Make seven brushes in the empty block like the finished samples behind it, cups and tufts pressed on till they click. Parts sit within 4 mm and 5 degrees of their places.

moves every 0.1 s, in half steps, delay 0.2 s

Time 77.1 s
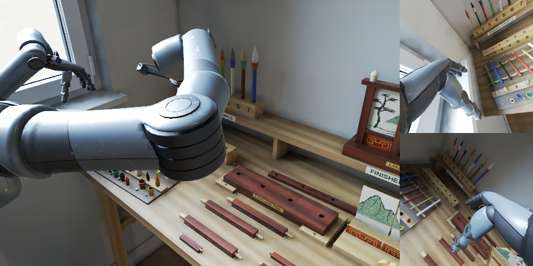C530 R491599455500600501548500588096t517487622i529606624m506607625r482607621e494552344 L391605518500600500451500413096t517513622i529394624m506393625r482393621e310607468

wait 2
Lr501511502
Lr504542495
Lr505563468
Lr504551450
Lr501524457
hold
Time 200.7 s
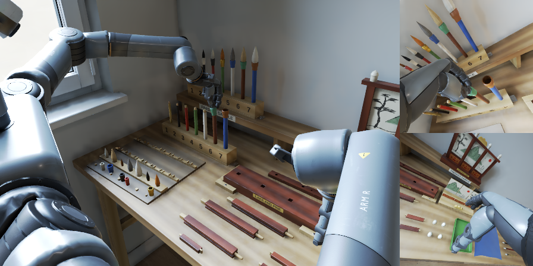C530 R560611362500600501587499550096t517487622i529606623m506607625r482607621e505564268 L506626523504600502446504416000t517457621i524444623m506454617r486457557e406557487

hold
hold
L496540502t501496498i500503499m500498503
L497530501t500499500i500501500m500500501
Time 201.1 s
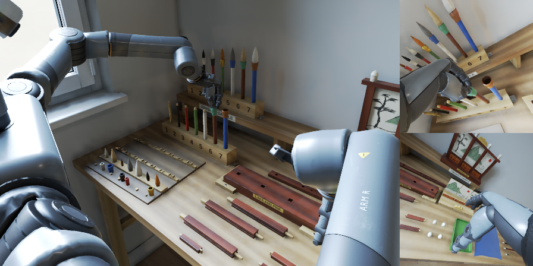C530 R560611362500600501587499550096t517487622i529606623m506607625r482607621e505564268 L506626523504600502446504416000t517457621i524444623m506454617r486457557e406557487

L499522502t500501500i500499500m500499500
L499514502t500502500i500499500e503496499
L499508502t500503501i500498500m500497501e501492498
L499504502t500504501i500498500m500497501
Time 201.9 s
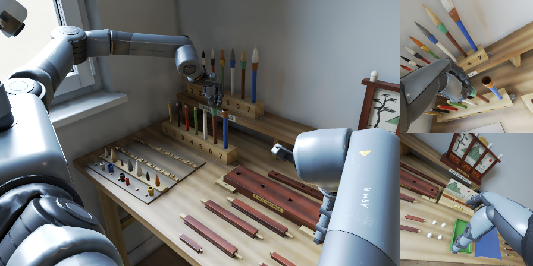C530 R560611363500600501587500550096t517487622i529606623m506607625r482607621e505564268 L506626524502600501446502416003t518461621i525435624m506448616r487458559e406555486

Lt498516503m500493503r500501505
Lt498517502m500502500
Lt498517502
Lt498518502
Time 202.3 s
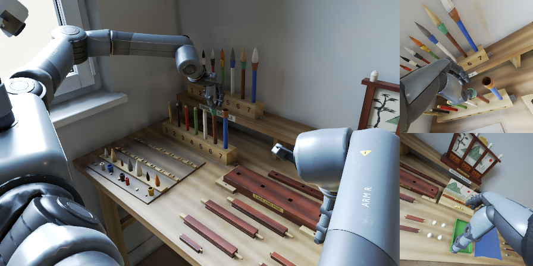C530 R560612363500600500587500550096t517487622i529606623m506607625r482607621e505564268 L506626524502600501446502416021t518468622i525432625m506429625r487460566e406555486

Lt498518502
L497504498t498519502
L499504502t497520502
L501502506t497520502
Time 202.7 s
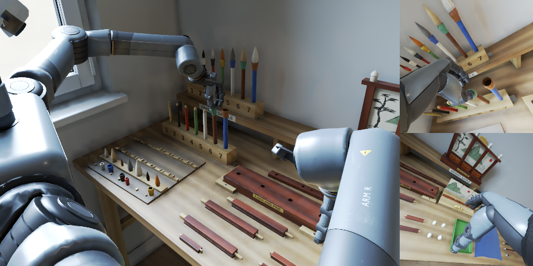C530 R560612364500600500587500550096t517487622i529606623m506607625r482607621e505564268 L507626524502600501446502416022t518471622i525432625m506432625r487460566e407555486

L503502507
L503502509t497516501
L503500509
L502500508t497510501
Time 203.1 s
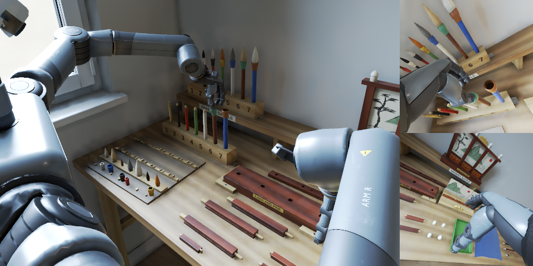C530 R560612363500600500587500550096t517487622i529606623m506607625r482607621e505564268 L508626526502600500446502416031t517480624i525432625m506432625r487460566e408556486

Lt497507501
L497502501t498503500
Lt499500500
Lt499498500
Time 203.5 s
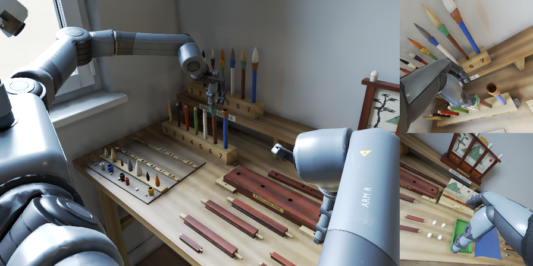C530 R560612363500600501587500550096t517487622i529606623m506607625r482607621e505564268 L508626527502600500446501416036t515485625i525432625m506432625r487460566e409556486

Lt500497500
Lt500495499
Lt501495499
Lt501495499
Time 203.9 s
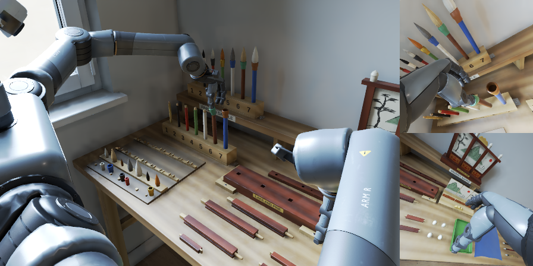C530 R560612363500600501587500550096t517487622i529606623m506607625r482607621e505564268 L508626527502600500446501416032t515481625i525432625m506432625r487460566e409556486

Lt501496500
Lt501496500
hold
Lt500498499
